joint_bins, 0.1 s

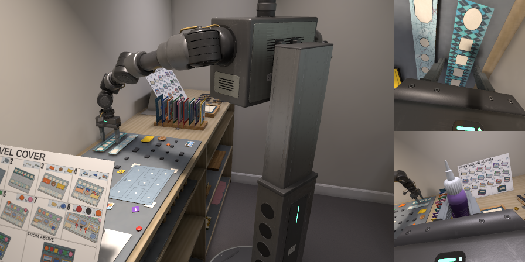R joints 46 72 -76 123 15 -13 -115, 554 -280 1165, 82 56 -14, 57 -82 0, 32. L joints 77 16 -126 29 -57 26 61, 652 369 888, 0 0 -100, 81 59 0, 68. Torso joints 882. Base. Camera -639 838 1467, 73 -57 -38, -62 -79 0

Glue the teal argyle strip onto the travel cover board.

128 128 128 129 128 128 128 0 128 129 129 130 128 126 128 157 128 128 128 128
